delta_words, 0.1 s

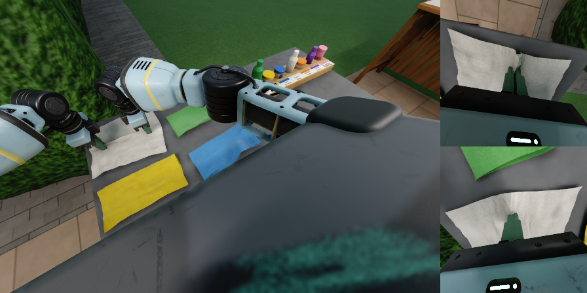R -283 471 337, -1 100 0, 49 0 -87, 0. L -436 471 267, 0 100 1, -48 -1 88, 2. Base. Head -31 61. Camera 1285, 0 87 49, 100 0 0

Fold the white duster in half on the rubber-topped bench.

R down 2 away 1 tipaway 0 L left 1 down 4 close 2
